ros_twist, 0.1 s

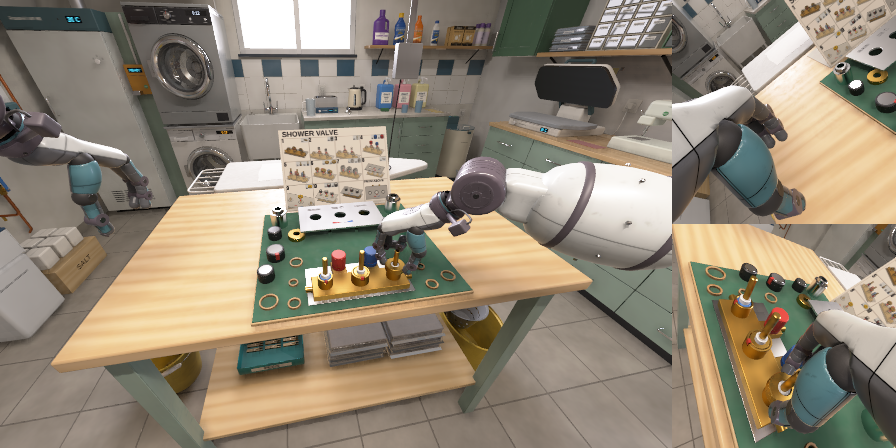R 657 -232 77, -1 1 -100, 71 71 0, 22, tips 21 28 153, 23 88 155, 9 54 82. L 722 318 236, 1 -1 -100, -98 18 -1, 75, tips 21 -11 154, 30 -105 155, 6 -106 154. Base. Head -10 33. Camera 239 -15 481, 83 -14 -55, -17 -99 0

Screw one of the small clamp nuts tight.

right_twist: {linear: {x: 0.009, y: -0.001, z: 0.001}, angular: {x: 0.04, y: -0.01, z: -1.37}}
right_gripper: {position: 0.007}
right_thumb: {thumb_x: 0.001, thumb_y: -0.008, thumb_z: 0.011}
right_index: {index_x: -0.001, index_y: 0.012, index_z: 0.010}
right_middle: {middle_x: 0.000, middle_y: 0.009, middle_z: -0.002}
left_twist: {linear: {x: 0.000, y: 0.000, z: 0.000}, angular: {x: 0.00, y: 0.00, z: 0.00}}
left_gripper: {position: 0.075}
left_thumb: {thumb_x: 0.000, thumb_y: 0.000, thumb_z: 0.000}
left_index: {index_x: 0.000, index_y: 0.000, index_z: 0.000}
left_middle: {middle_x: 0.000, middle_y: 0.000, middle_z: 0.000}
cmd_vel: {linear: {x: 0.000, y: 0.000}, angular: {z: 0.00}}
head: {pan: 0.00, tilt: 0.00}
